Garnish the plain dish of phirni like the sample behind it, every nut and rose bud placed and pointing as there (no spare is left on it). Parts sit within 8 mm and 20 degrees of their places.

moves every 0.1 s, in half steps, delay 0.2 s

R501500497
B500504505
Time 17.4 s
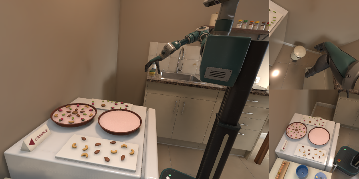C519 R543553529500600499409500542096t515488623i521606624m504606625r487607622l472604602e636471549

B499516517
R499498494 B497531533
B495545547
B494554557
B493558561
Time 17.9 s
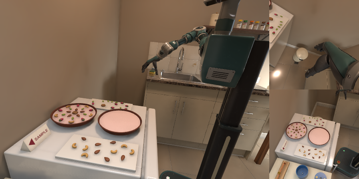C519 R534553517500600499407501536096t515488623i521606624m504606625r487607622l472604602e627471544

B493557560
B494551553
B495540543
B496526529
B498511513
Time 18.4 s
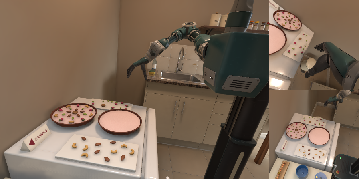C519 R509553467501600499401501515096t515488623i521606624m504606625r487607622l472604602e595471515

hold
hold
hold
hold
hold
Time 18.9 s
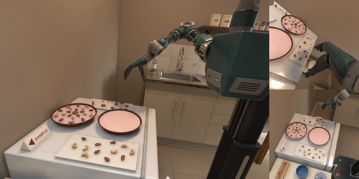C519 R506553461500600499401501512096t515488623i521606624m504606625r487607622l472604602e589471507

hold
hold
hold
hold
hold
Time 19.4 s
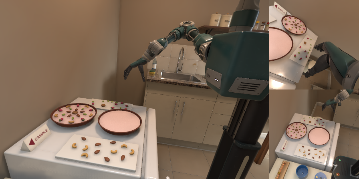C519 R506553460501600499401501512096t515488623i521606624m504606625r487607622l472604602e588471507

Ri499500500m500495500r500499500
Ri497500500m500471496r500482501l500495503
Ri495500500m501446477r501452490l503467506
Ri495500500m502447460r502437461l507440489
Rm502467455r502455449l507442460
Rm501489470r501481459l502469454
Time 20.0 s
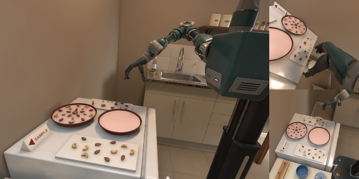C519 R506553460501600499401501512088t515488623i518605624m504576620r488586622l472595607e588471507

Rl501494468
Rr501499496l501501491
Rr501500498l501500498
Rr501500498l500500498
Rr500500498l500500498
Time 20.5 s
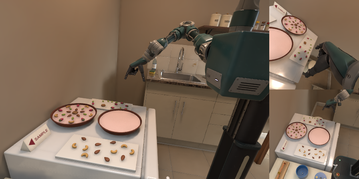C519 R506553460500600499401501512072t515488623i515605624m506544575r490540570l479539562e588471507

R502498499r500500497l500500498
R502498504500502500500
R500498509
R501496515501504502500
R501496520499506503500e521508505
R501496524499508503500
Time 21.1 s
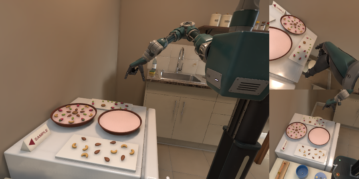C519 R506553462500600499401501513072t515488623i515605624m506544575r490540566l479539560e589471507

R501496529498508501500
R502496533498508501500
R500498534496510502500
R502500535496510502500
R502502535496510502500
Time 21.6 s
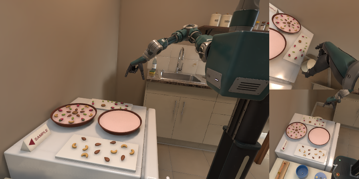C519 R506552470498600497402499520072t515488623i515605624m506544575r490540566l479539560e595475509

R502502533495510503500e528528506
R501506529494508501500e530538509
R500510525492508502500e524540508
R497512520492506502500e520542508
R494514514491504500500e515546508
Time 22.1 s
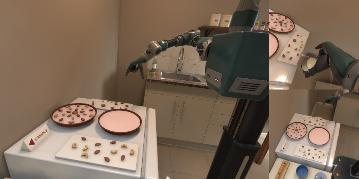C519 R506553479496600492404499529072t515488623i515605624m506544575r490540566l479539560e603482511

R493516508489502501500e509542504
R489520501489500501500e502542504
R483520493489498501500e494546505
R479520486489494501500e486544503
R475518479491492500500e481542503
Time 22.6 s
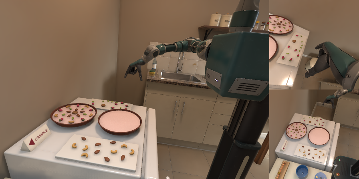C519 R503558482495598482405501531072t515488623i515605624m506544575r490540566l479539560e606495512

R473516474492490502500e474542502
R467512468492488502500e467534502
R465510464494486501500e459526499
R463506460496484502500e456518498
R464504458499484503500e453514496
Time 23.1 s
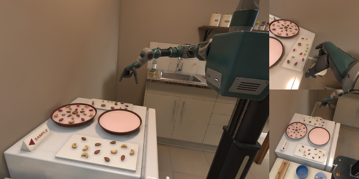C519 R495562476496596473402502522072t515488623i515605624m506544575r490540566l479539560e599507513

R463500456501482502500e450508495
R463496459504482503500e450500495
R464492462505482502500e449494493
R465488464507482501500e451490492
R467486468510482502500e452484491
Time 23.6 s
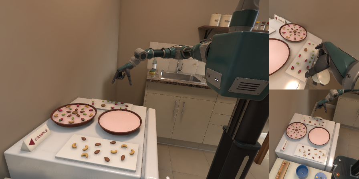C519 R485563466499596473400501506072t515488623i515605624m506544575r490540566l479539560e586510512

R470486473511484503500e457480491
R473484478511486503500e461476491
R475480482513486502500e460472489
R476478485513486502500e466470491
R478480489513488502500
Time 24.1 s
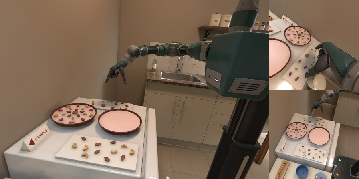C519 R476559459501598482400500491072t515488623i515605624m506544575r490540566l479539560e573505509

R481480494513490502500
R485482497513492502500
R486482498510494502500
R487482498510494502500
R491484500508496503500e485446490
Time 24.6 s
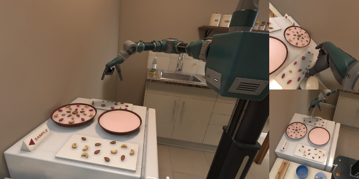C519 R471555458501600493402500481072t515488623i515605624m506544575r490540566l479539560e566500507

R494488501507498501500e492444493
R496486502505498502500e495474496
R499496498e494496497
hold
hold
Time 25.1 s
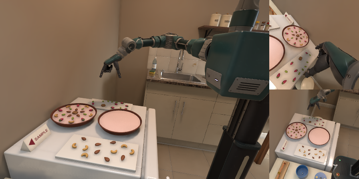C519 R468551459500600499403500478072t515488623i515605624m506544575r490540566l479539560e563492505

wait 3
R504498495
hold
R504496495
hold
hold
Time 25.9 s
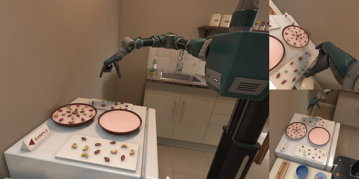C519 R468551459500600499403500478072t515488623i515605624m506544575r490540566l479539560e563492505

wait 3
R501506497e500508500
R501520497e500522500
R504536498e500538500
R504548498e500548500
R504556498e497550499
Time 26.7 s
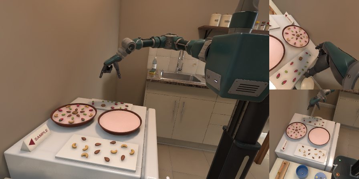C519 R468553459500600499403500478072t515488623i515605624m506544575r490540566l479539560e563494505

R501550497e497548499
R501544497e497548499
R503542496e500546500
R504540498e500544500
R503530496e500540500
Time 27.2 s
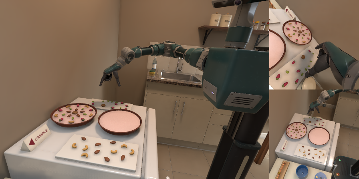C519 R468567459500600499403500478072t515488623i515605624m506544575r490540566l479539560e562506505

R501514497e500526500
hold
hold
hold
hold
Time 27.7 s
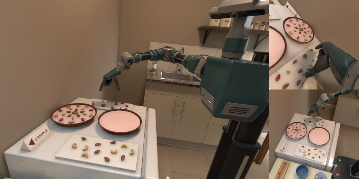C519 R468574459500600499403500478072t515488623i515605624m506544575r490540566l479539560e563514505

hold
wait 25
R501502497503500501500t500502501i500492502
R498504496t500507502i500487502
R491512496t500512501i500484497
R486518498t500513501i500488494
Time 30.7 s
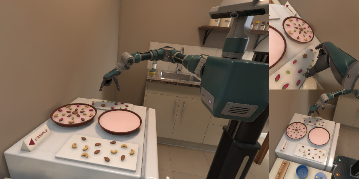C519 R468574459500600500403500478069t515489623i515601625m506544575r490540566l479539560e562514505

R483526498t500510500i500489487
R483532498i501489485
R482536496t500502497i501489489
R483538498t500505493i501492495
R485540497t500510485i500498499
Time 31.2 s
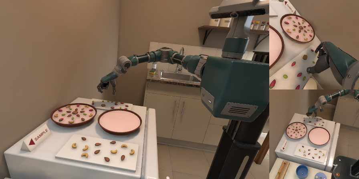C519 R463581459500600500403500478042t515504625i516578610m506544575r490540566l479539560e558516503

R487540498t500511484i500498500
R491540496t501510488
R494540497t500503499e486510491
R496534497t500503501i501494498m500500498r500500499l500500499
R499524498t500502499i500499500m501500500r499500500l501500500
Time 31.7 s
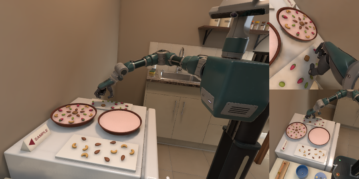C519 R459590459500600500403500478027t516516608i516573608m506544575r490540566l479539560e553520500

R502518499t501500497
R502510499m500500501l500500501
R503504496t501501499i500501500
R503500496t500503500i500501500
Rt500503500
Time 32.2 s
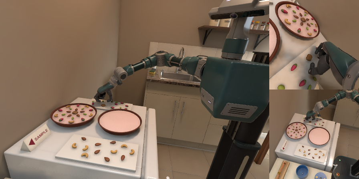C519 R458597459500600500402500478024t516518607i517571608m506544574r490540566l479539560e552522499

Rr501500500
hold
R502502495
R501506493
R500508491
R500508491
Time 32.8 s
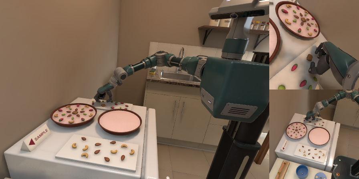C519 R458598458500600500402500478021t517522607i517572608m506544574r490540566l478539560e551522499

R501508488
R502508490500502500500
R500508491
R502508495
R503508496
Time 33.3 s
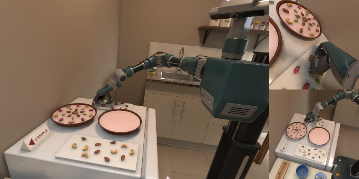C519 R458600456500600500402500479021t517522607i517572608m506544574r490540566l478539560e550523498

R502510499
R502510499
R502508499
R503508496
R503510496
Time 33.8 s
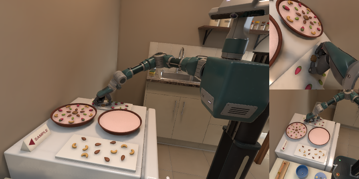C519 R458603456500600500402500479021t517522607i517572608m506544574r490540566l478539560e549525498

R504498498
hold
hold
hold
hold
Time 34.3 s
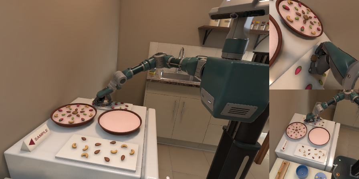C519 R458603456500600500402500479021t517521607i517572608m506544574r490540566l478539560e549525498

hold
R501498497t500504500i500496500
Rt501505500i501495500
Ri501495500
Ri501495500
Rt500502500i500495500
Rt500499500i499500500
Rt500500499i500499499m500500499r500500499l500500499
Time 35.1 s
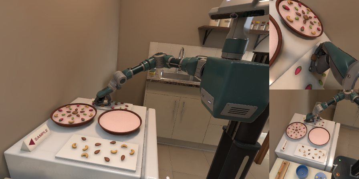C519 R458603456500600500402500479014t517526607i518566608m506544574r490540566l478539560e549525498

R504498498i501498498m500500497r500500497l501500497
Rt500503499i501496499
Rm500500497r500500497
Rm500500497r500500497l500500497
Rt500503499i500497499m500500497
R503498496i500496499m500500497r500500497
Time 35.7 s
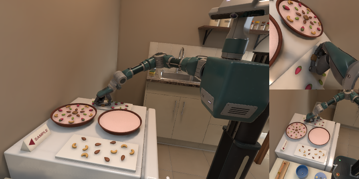C519 R458603456500600500402500479013t517526606i518565607m506544571r491540564l479539557e549525498

R509488486m500500497r499501498l500501499
R520478469500504500500l500501499
R538464444500510500500
R554456422501512502500r500501499l500501499
R564462408501516502500
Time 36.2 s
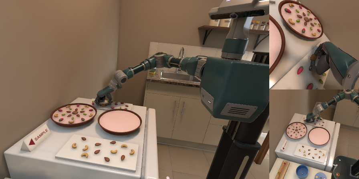C519 R460601454500600500402500480012t518527607i518564608m506544567r490540560l479540554e550524498

R570474400500518500500e482494487
R570490396499518498500e466500477
R570502396500516500500e456508467
R568514401500516500500
R563522413499514498500
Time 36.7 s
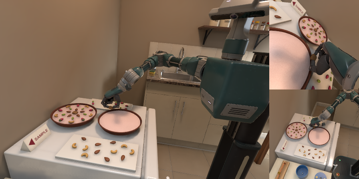C519 R476593430500600501400500494012t518528607i518564608m506544566r490541559l478541553e547523496

R544518437499510498500
R529514460500506500500
R515506481
R505500493
hold
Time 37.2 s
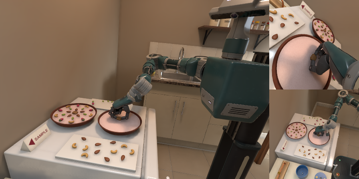C519 R489597411500600501400500505012t518528607i518564608m506544566r490541559l478541553e536528486

R501500497
hold
hold
hold
R501502497
hold
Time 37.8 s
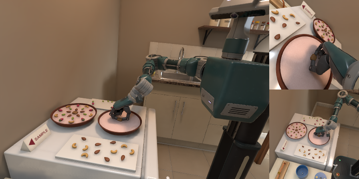C519 R490598410500600501400500505011t518528607i518564608m506544566r490541559l478541553e536529486

hold
R502504499i501497499
Rt500501500i500499500
R502504499t500499500i500501500
Rt500498500
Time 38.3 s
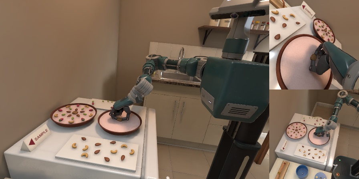C519 R490598410500600500400500505011t518528606i518565608m506544566r490541559l478541553e536529486

R502502499t500497501i500502500
R502498499t500497501i500502500
R500490496t499495501i499505499m500500501r500500501l500500501
R494482489500494500500t499497500m500500504r500500503l501498503e496482497
R478478475500478500500m500500506r500500504
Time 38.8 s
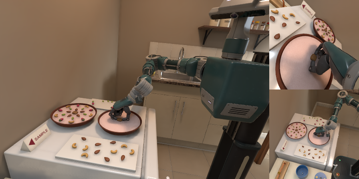C519 R490598410500600501400500505015t518525607i517567608m506544566r490541559l478541553e536529486

R460478462500462500500i500501500m500500506l501499503
R442486445502444499500r500500502l500500502
R430496431502430499500m500500502r500500502l500500502
R424502425500426500500r500500502l500500502
R425502426500426500500r500500502
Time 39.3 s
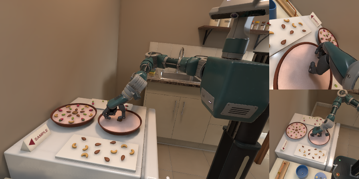C519 R482594403501600501402501479020t517522607i517571607m506544573r490541563l479539557e533524483

R432500434498432501500l500500501
R438502442498442501500r500499501
R444506446498446501500
R451512449498450501500e471544432
R459518456498458501500
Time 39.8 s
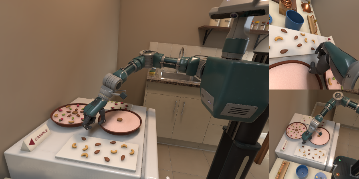C519 R462594385500600502434502425020t517522607i517571607m506544574r490541566l479539559e522523467

R476518472500472500500
R493514488500486500500
R500506496
hold
hold
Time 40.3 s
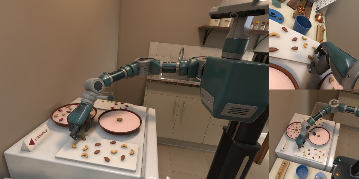C519 R452598376500600501461501408020t517522607i517571607m506544574r490540566l478539559e517533453

Rt500501499
R508512494500498500500t501505499i501495500
R514524488500494500500t501505500
R512524489
R504516495t500502500i500497500
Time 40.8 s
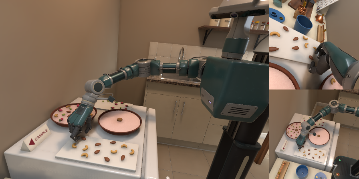C519 R453600375500600500462501407017t517524606i517569607m506544574r490540566l478539559e517534453

hold
Rt500499500i499500500
Rt500500499i500497499m500500499r500500499l500500499
Rt500501499m500500497r500500497l501500497
Rt500502500i500498500m500500501r500500501l500500501
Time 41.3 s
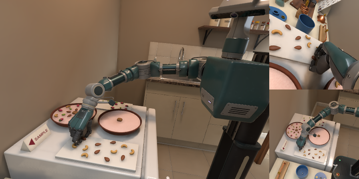C519 R454603374500600501464501407012t517527606i517566607m506544574r490540566l478539559e517536452

Rt500504501i500496501r500500501
Rt500504501l500500502
Rt500504500i500495500
Rt500503500i501495500
Rt500503500i501495500
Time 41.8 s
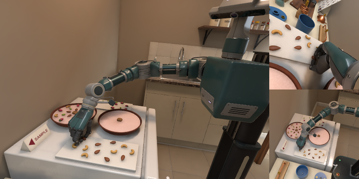C519 R454603374500600501464501407006t517531607i518561608m506543574r490540566l478539560e517536452

Rt500501500i500497500
Rt500500499i500499499m500500499l500500499
R504498498t500501498i500498498m500500497r500500497l501500497
R504490500t501503498i501496498
R508478507500496500500t501504499m500500497r500500497
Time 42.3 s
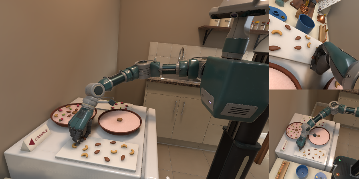C519 R454603374500600500464501407003t517533607i518557608m506543574r490540566l479539559e517536452

R523464526500490500500m500500497r500500497l500500498
R539458549500484500500m500500497e516476557
R555462575500476500500m500500497r500501498l500501498
R569474593500470500500m500500497r500501498
R574490599499466498500
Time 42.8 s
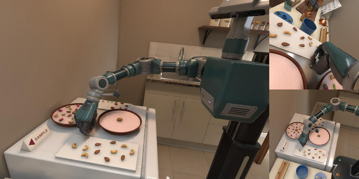C519 R460596382500600501472500404002t518533607i519557608m506544569r490540561l479539555e520532460

R575504596501466497500e552508577
R564512579501472497500
R549516560501478497500
R530518536501486497500
R513516516
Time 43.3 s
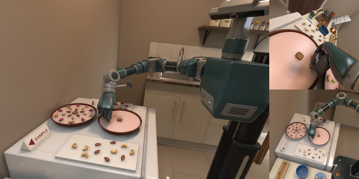C519 R478595406499600500499500400002t518533607i519557608m506544567r490541560l479540554e533533482

R505508504
hold
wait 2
R504500498t500501499i500498499
R504502498t499500500i500499500
Rt500499500i500501500
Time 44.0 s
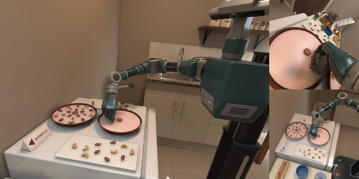C519 R481598410500600500503500400002t518533607i519557608m506544567r490541560l479540554e536535486

Rt500498500i500502500
Rt500497500i500503500
R501496497t500496500i500503500
R501488493500498500500t500496500i499506499m500500503r500500502l500500502
R499478485500494500500t500498500m500500505
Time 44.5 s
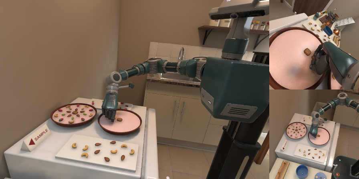C519 R481598410500600500503500400005t518531607i519559608m506544567r490541560l479540554e536535486

R495470460500486500500i499504500m500500506
R491468430500476500500r500500502l500500502e457488448
R485476397500466500500m500500503e436494412
R480490375502458499500r500500502l500500502e428508380
R479508364500454500500r500500502e433516359
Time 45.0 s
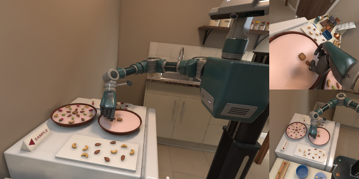C519 R479592402500600500514500401011t518528607i518565608m506543572r490541562l479540556e531533480

R480518366500454500500l500500501e444520342
R482526376500456500500r500500502e460522333
R485528386500460500500l500499501e482520333
R490524417501470502500
R495518448501482502500
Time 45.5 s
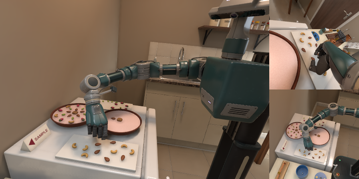C519 R473595368501600501552500415011t518528607i517565608m506543574r490541565l478540559e515537441

R498508479
R500502496l501500500
hold
hold
hold
